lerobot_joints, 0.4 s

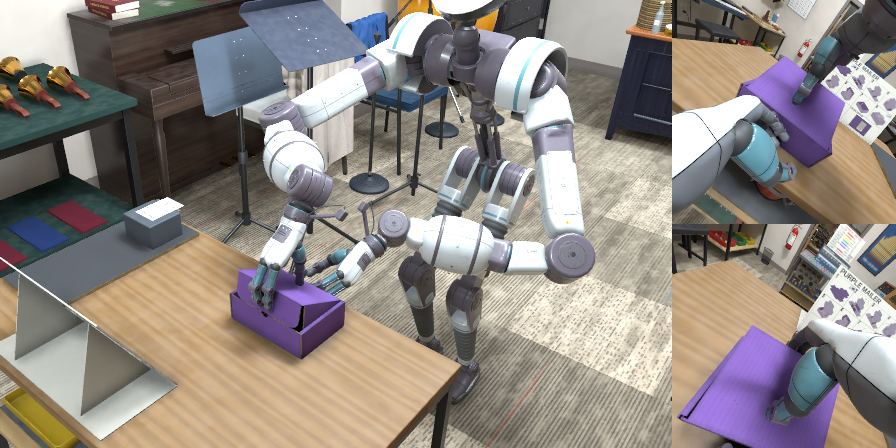R joints 96 19 -73 82 38 -76 59, 882 43 912, 0 0 -100, 100 3 0, 93, tips 21 1 153, 30 114 154, 6 114 155. L joints 59 36 -60 114 -7 -59 140, 742 1 844, 51 -71 -48, -77 -63 12, 41, tips 21 -27 153, 30 -90 155, 6 -88 154. Torso joints 446. Base. Camera 1724 938 1841, -64 -56 -52, -67 74 2
{"right_j1.pos": 96.2, "right_j2.pos": 19.5, "right_j3.pos": -73.2, "right_j4.pos": 81.7, "right_j5.pos": 38.5, "right_j6.pos": -76.0, "right_j7.pos": 58.6, "right_grip.pos": 78, "right_thumb_x.pos": 20.8, "right_thumb_y.pos": 0.9, "right_thumb_z.pos": 152.9, "right_index_x.pos": 30.2, "right_index_y.pos": 113.7, "right_index_z.pos": 154.5, "right_middle_x.pos": 6.5, "right_middle_y.pos": 114.1, "right_middle_z.pos": 154.9, "left_j1.pos": 58.9, "left_j2.pos": 36.2, "left_j3.pos": -59.8, "left_j4.pos": 113.6, "left_j5.pos": -6.5, "left_j6.pos": -58.8, "left_j7.pos": 139.5, "left_grip.pos": 35, "left_thumb_x.pos": 21.4, "left_thumb_y.pos": -27.4, "left_thumb_z.pos": 153.1, "left_index_x.pos": 30.2, "left_index_y.pos": -89.9, "left_index_z.pos": 155.0, "left_middle_x.pos": 5.8, "left_middle_y.pos": -88.0, "left_middle_z.pos": 154.2, "t1.pos": 445.7, "forward.pos": 0.0, "left.pos": 0.0, "turn_left.pos": 0.0}

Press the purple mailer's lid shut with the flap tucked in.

{"right_j1.pos": 94.8, "right_j2.pos": 20.7, "right_j3.pos": -75.1, "right_j4.pos": 84.0, "right_j5.pos": 28.7, "right_j6.pos": -70.5, "right_j7.pos": 63.9, "right_grip.pos": 74, "right_thumb_x.pos": 21.8, "right_thumb_y.pos": 4.7, "right_thumb_z.pos": 153.8, "right_index_x.pos": 30.3, "right_index_y.pos": 112.8, "right_index_z.pos": 154.6, "right_middle_x.pos": 6.3, "right_middle_y.pos": 111.8, "right_middle_z.pos": 153.9, "left_j1.pos": 59.0, "left_j2.pos": 36.3, "left_j3.pos": -59.8, "left_j4.pos": 113.6, "left_j5.pos": -6.4, "left_j6.pos": -58.7, "left_j7.pos": 139.4, "left_grip.pos": 35, "left_thumb_x.pos": 21.6, "left_thumb_y.pos": -26.8, "left_thumb_z.pos": 153.1, "left_index_x.pos": 30.3, "left_index_y.pos": -88.7, "left_index_z.pos": 154.0, "left_middle_x.pos": 5.8, "left_middle_y.pos": -88.2, "left_middle_z.pos": 154.9, "t1.pos": 444.9, "forward.pos": 0.0, "left.pos": 0.0, "turn_left.pos": 0.0}
